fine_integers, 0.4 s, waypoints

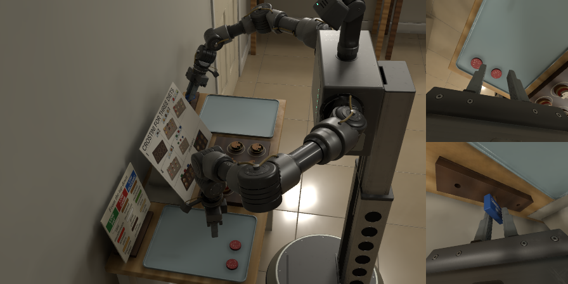R 661 -420 69, 39 32 -87, -64 77 0, 20. L 451 395 136, 0 0 -100, 25 -97 0, 42. Base. Camera 275 1379 1346, 12 -75 -65, -99 -12 -5
66068,-42030,6879,-8919,24820,2383,2011,45121,39511,13561,-31153,-3957,-70,4221,0,0,0

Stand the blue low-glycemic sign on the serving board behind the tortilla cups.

66108,-42040,7572,-8912,24829,2387,772,45134,39506,13555,-31156,-3956,-63,4221,3,0,3
